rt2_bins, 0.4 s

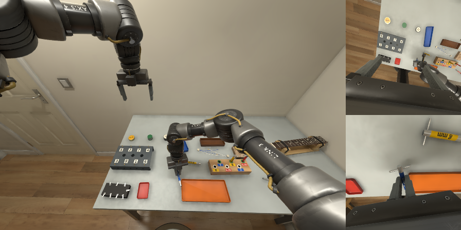R 423 -41 60, -25 -5 -97, 20 -98 0, 10. L 584 141 479, 0 0 -100, 0 -100 0, 110. Base. Camera 132 -8 759, 76 -1 -65, -2 -100 0

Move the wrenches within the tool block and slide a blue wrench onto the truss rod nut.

0 128 129 128 128 128 128 255 127 129 128 128 128 128 0 120 128 121
